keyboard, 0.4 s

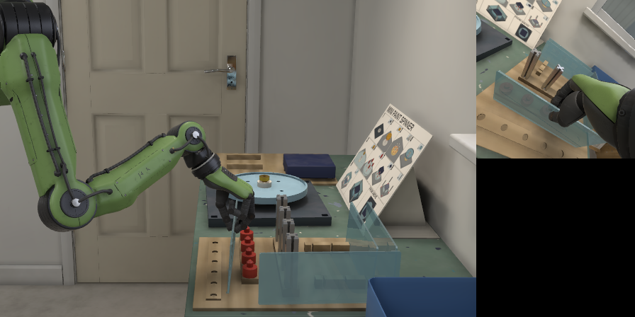R -1 521 1345, 0 100 1, 100 0 -3, 0, tips 15 37 124, 24 52 125, 7 52 125, -10 41 58. Base. Camera 627, 0 27 96, 100 -1 0

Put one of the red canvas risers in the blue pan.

> d1 r39 ring 0 1 -2
